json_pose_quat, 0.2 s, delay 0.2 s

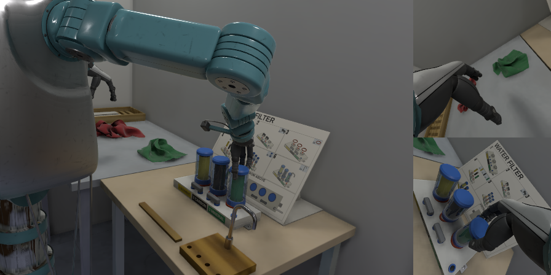R 427 -402 137, 1 0 -100, 99 12 1, 52, tips 14 11 124, 22 78 125, 5 78 126. L 459 237 246, 0 0 -100, -100 0 0, 96, tips 15 12 123, 21 -106 124, 4 -106 125. Base. Camera -364 -775 480, 81 51 -28, 55 -83 7
{"right": {"position": [0.427, -0.402, 0.137], "rotation": [0.003, 0.664, 0.747, 0.001], "gripper": 0.052, "thumb": [0.014, 0.011, 0.124], "index": [0.022, 0.078, 0.125], "middle": [0.005, 0.078, 0.126]}, "left": {"position": [0.459, 0.237, 0.246], "rotation": [0.000, 0.707, -0.707, 0.000], "gripper": 0.096, "thumb": [0.015, 0.012, 0.123], "index": [0.021, -0.106, 0.124], "middle": [0.004, -0.106, 0.125]}, "base": [0.000, 0.000, 0.000]}

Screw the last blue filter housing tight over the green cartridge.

{"right": {"position": [0.427, -0.401, 0.136], "rotation": [0.003, 0.664, 0.748, 0.001], "gripper": 0.062, "thumb": [0.015, 0.008, 0.124], "index": [0.021, 0.085, 0.125], "middle": [0.004, 0.085, 0.126]}}
